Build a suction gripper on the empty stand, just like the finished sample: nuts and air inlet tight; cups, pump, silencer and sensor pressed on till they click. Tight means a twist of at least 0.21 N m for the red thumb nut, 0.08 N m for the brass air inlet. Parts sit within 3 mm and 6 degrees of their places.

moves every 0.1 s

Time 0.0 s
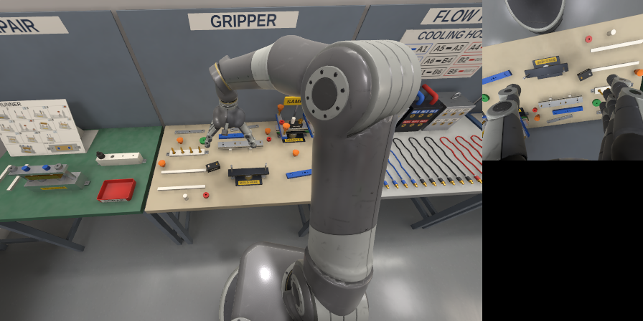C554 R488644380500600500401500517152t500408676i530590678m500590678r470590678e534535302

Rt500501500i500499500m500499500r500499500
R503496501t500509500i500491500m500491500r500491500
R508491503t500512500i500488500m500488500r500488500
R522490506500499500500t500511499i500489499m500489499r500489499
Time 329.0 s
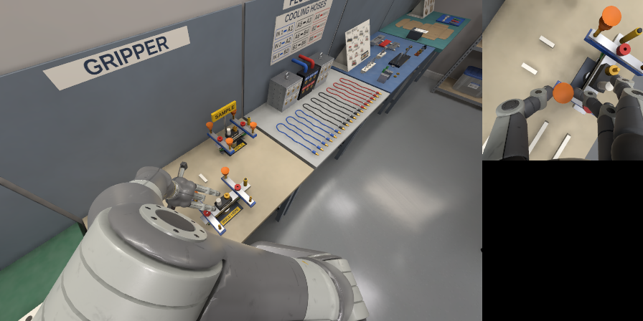C554 R450677336516592535595495470033t500471676i530595676m500528678r470596676e479545253

Rt500490500i500517491m500509500r500517491
Rt500493500i500517490m500507500r500517490
Rt500497501i500516489m500503500r500516489
Ri500514489r500512491
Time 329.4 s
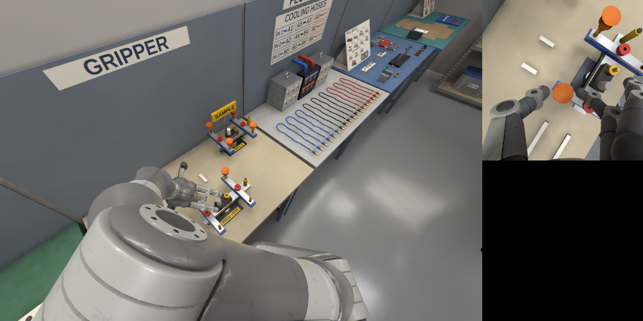C554 R450677336516592535595495470049t500463675i530613666m500535678r470613666e479545253

R500496498i500511491r500510492
R498488496r500506494
R489481492499497501500i500503497r500504497
R475478488497494501500i500502499e513490501
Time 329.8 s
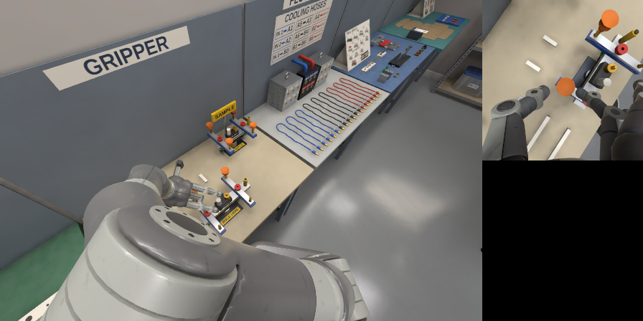C554 R446671333513593534596496474049t500463676i530624657m500535678r470624657e482542251

R460481487496491501500e510493511
R449489489495488501500e499500515
R444496490494486502500
R442501490493485502500
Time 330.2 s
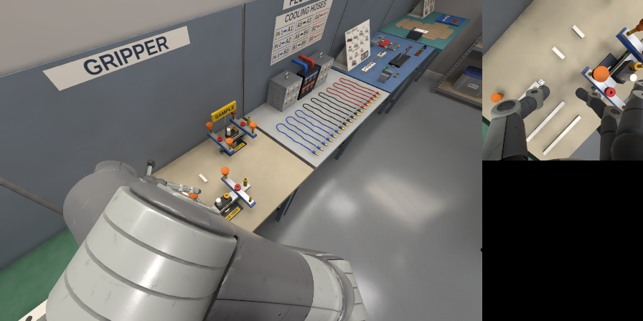C554 R424667328506596529600496492049t500463676i530625657m500535678r470625657e482542256

R442503491492485502500
R441505492492484501500
R441509492492483501500
R442512491492483501500
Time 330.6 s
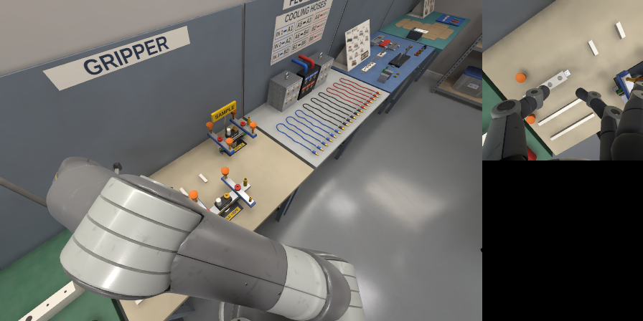C554 R401669325501598520599496514049t500463676i530625657m500535678r470625657e472552264

R444516492492484501500
R445521492493484501500
R449528493493485500500
R455535493494486500500
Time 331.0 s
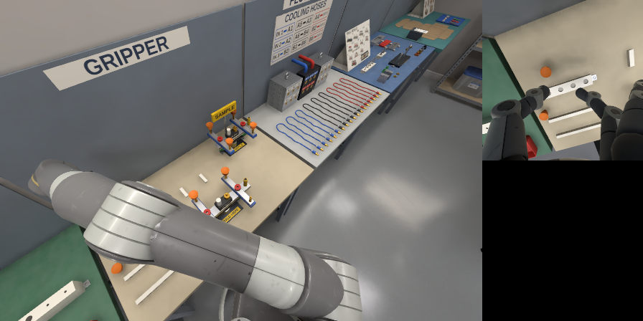C554 R375679321499600508592498539049t500463676i530625657m500535678r470625657e460572274

R463541495494487500500
R473546497495488500500
R483546498496491500500
R492537500497494500500
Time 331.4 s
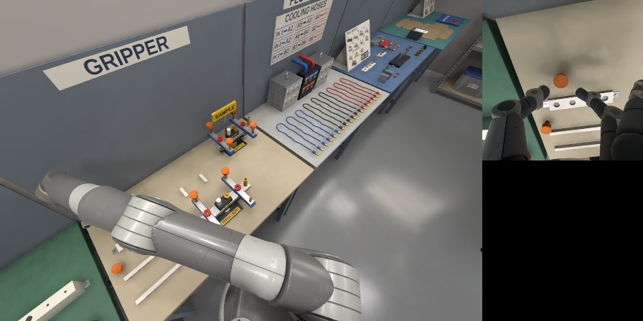C554 R365696319501600501585499552049t500463676i530625657m500535678r470625657e452598281

R497524500
R500511501500499501500
hold
hold
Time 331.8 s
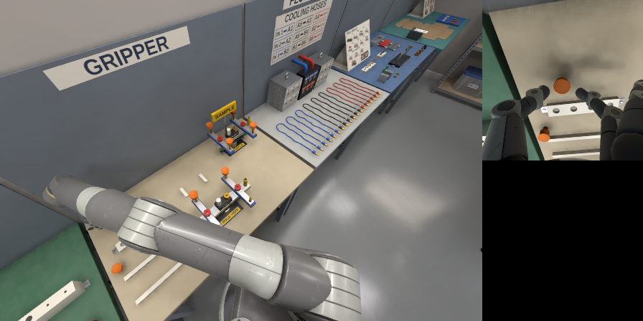C554 R364702319501600500584500555049t500463676i530625657m500535678r470625657e451604283

hold
R500507500
R500514499
R501518499
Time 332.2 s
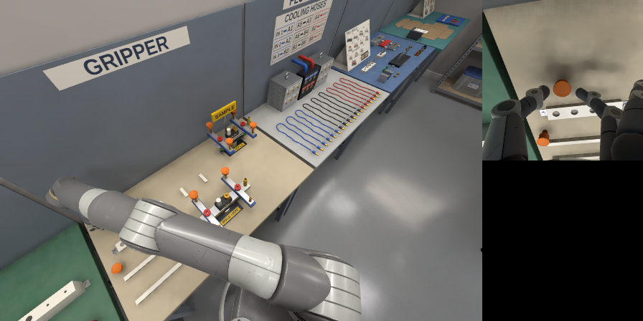C554 R364705319500600500584500555049t500463676i530625657m500535678r470625657e451606283

R501517500
R500513500
R500509500
R500505500
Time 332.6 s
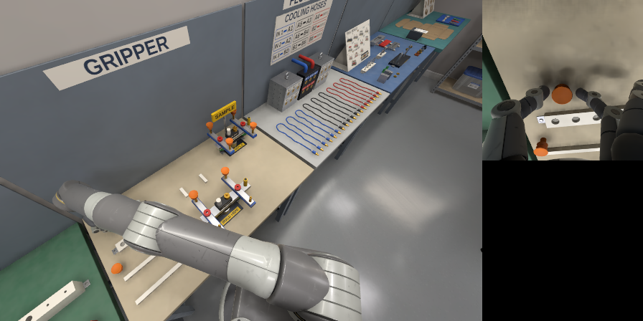C554 R364711319500600500584500555049t500463676i530625657m500535678r470625657e450610283

hold
hold
hold
Rt500505500m500495500
hold
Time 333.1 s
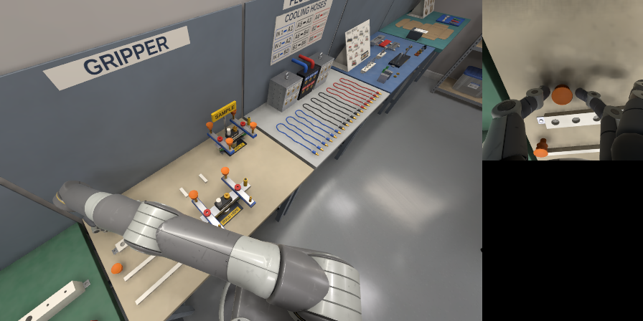C554 R364712319500600500584500555047t500464676i530625657m500535678r470625657e450610283

R501500500t500505500
Rt500505500m500495500
Rt500505500
Rt500505500m500496500
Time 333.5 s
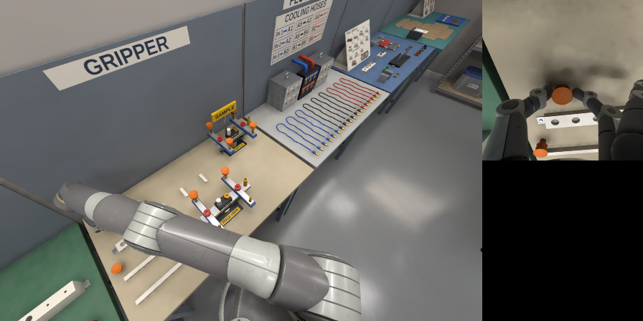C554 R364712319500600500584500555034t500471676i530625657m500528678r470625657e450610283

Rt500505500m500496500
Rt500505500m500496500
Rt500501500m500499500
Rt500504499i500499501m500494498r500498502
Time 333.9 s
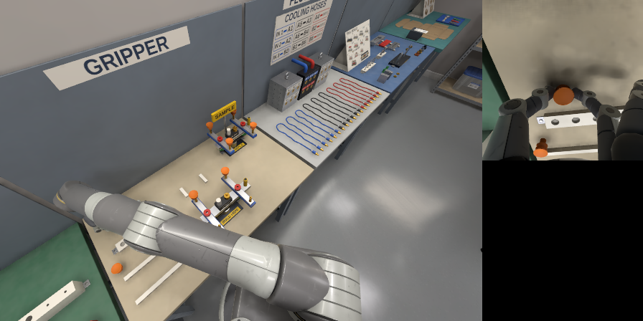C554 R364712319500600500584500555029t500474676i530625657m500526678r470625657e450610283

Rt500508497i500495504m500487496r500494505
Rt500511496i500491508m500482494r500493506
R500496500m500484495r500492506
R500490500t500512496i500492506m500484494r500492506
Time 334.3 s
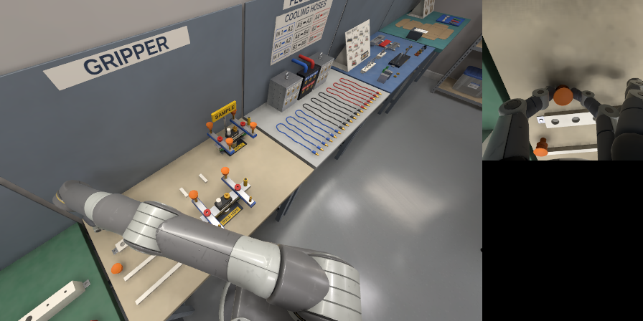C554 R364711319500600500584500555025t500475675i530617663m500523677r470618663e450610283

R501481500i500492506m500484495r500492506
R503472499i500492506m500485495r500492505
R507461499i500492505r500492505
R514453499i500497502r500492505
